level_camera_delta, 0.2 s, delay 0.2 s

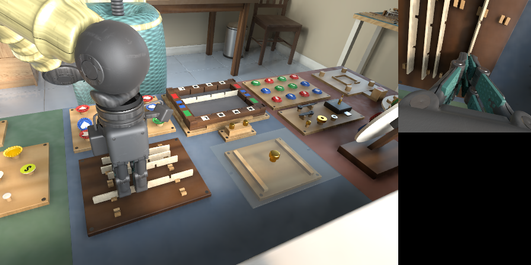R -97 355 302, 0 100 0, 42 0 -91, 2. Camera 381, 4 61 79, 100 -7 0

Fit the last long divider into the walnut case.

R515458529500500500498
